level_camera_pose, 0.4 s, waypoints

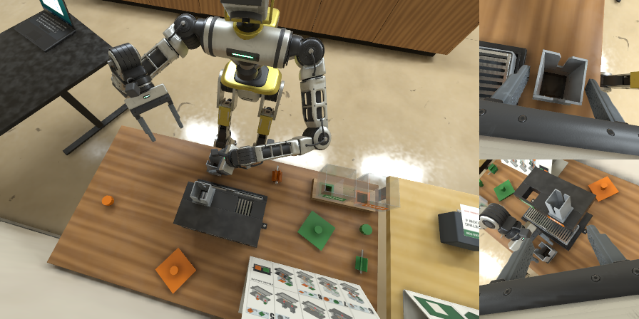R -220 555 325, 36 71 -61, -86 0 -51, 78. L -104 840 337, -59 78 20, 31 -1 95, 82. Base. Camera 933, 0 92 39, 100 1 0
R445639331536571439414500449078 L474710334441578520531499595082 B500500500

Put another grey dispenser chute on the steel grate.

L473712335440578519530500595082
